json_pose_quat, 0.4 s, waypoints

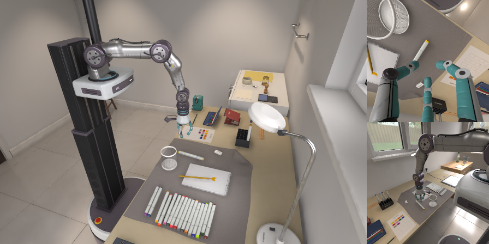R 440 87 133, 0 0 -100, 5 100 0, 36, tips 0 -25 123, 21 12 123, -21 12 123. Camera 765 -816 795, -29 80 -52, 94 33 -2
{"arm": {"position": [0.440, 0.087, 0.133], "rotation": [0.001, 0.023, 1.000, 0.000], "gripper": 0.036, "thumb": [0.000, -0.025, 0.123], "index": [0.021, 0.012, 0.123], "middle": [-0.021, 0.012, 0.123]}}

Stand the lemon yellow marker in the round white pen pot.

{"arm": {"position": [0.435, 0.078, 0.042], "rotation": [0.002, 0.052, 0.999, 0.002], "gripper": 0.039, "thumb": [0.000, -0.026, 0.123], "index": [0.023, 0.013, 0.123], "middle": [-0.023, 0.013, 0.123]}}
